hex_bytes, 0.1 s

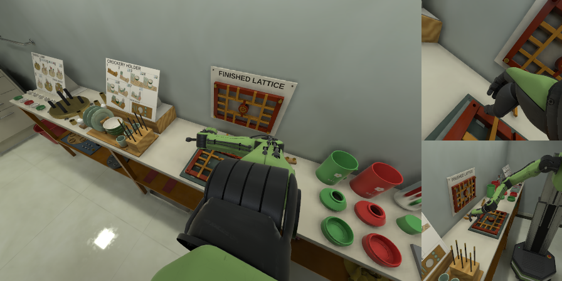R -8 680 614, 4 97 24, 28 -24 93, 23, tips 15 28 125, 24 66 125, 7 66 125, -10 40 66. Base. Head -65 48. Camera 746, 0 74 67, 100 0 0

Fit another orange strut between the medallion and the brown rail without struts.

7DF84E8367FB80B964C0E800800800800800800800800800800800800800800800800800
